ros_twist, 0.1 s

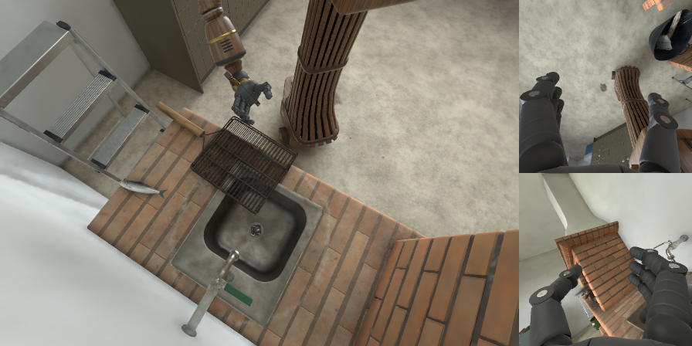R 409 -516 270, 86 6 51, 32 -84 -44, 70, tips 0 -45 145, 23 43 147, 0 43 147, -23 43 147. L 434 370 471, 0 0 -100, 0 -100 0, 126, tips 0 76 145, 23 -74 147, 0 -74 147, -23 -74 147. Camera 813 -616 874, -31 9 -95, 25 97 0

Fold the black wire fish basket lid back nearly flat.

right_twist: {linear: {x: -0.085, y: -0.029, z: -0.108}, angular: {x: 1.13, y: 0.39, z: -0.62}}
right_gripper: {position: 0.071}
right_thumb: {thumb_x: 0.000, thumb_y: 0.000, thumb_z: 0.000}
right_index: {index_x: 0.000, index_y: 0.000, index_z: 0.000}
right_middle: {middle_x: 0.000, middle_y: 0.000, middle_z: 0.000}
right_ring: {ring_x: 0.000, ring_y: 0.000, ring_z: 0.000}
left_twist: {linear: {x: 0.000, y: 0.000, z: 0.000}, angular: {x: 0.00, y: 0.00, z: 0.00}}
left_gripper: {position: 0.126}
left_thumb: {thumb_x: 0.000, thumb_y: 0.000, thumb_z: 0.000}
left_index: {index_x: 0.000, index_y: 0.000, index_z: 0.000}
left_middle: {middle_x: 0.000, middle_y: 0.000, middle_z: 0.000}
left_ring: {ring_x: 0.000, ring_y: 0.000, ring_z: 0.000}
